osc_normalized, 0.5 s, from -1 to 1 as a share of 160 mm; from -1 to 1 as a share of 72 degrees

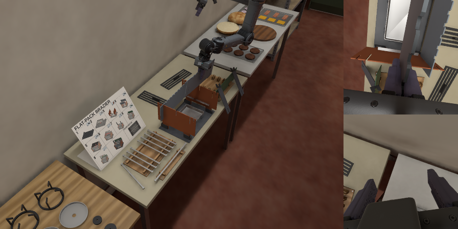R 381 -247 344, 39 0 -92, 0 -100 0, 94. L 357 524 285, 11 7 -99, 86 -50 6, 7. Base. Camera 432 2013 1389, 5 -72 -69, -100 -7 0

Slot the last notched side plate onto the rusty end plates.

[0.000, 0.000, 0.000, 0.000, 0.000, 0.000, -1.00, -0.082, 0.678, -0.060, -0.058, 0.085, -0.001, 0.99, 0.000, 0.000, 0.000]
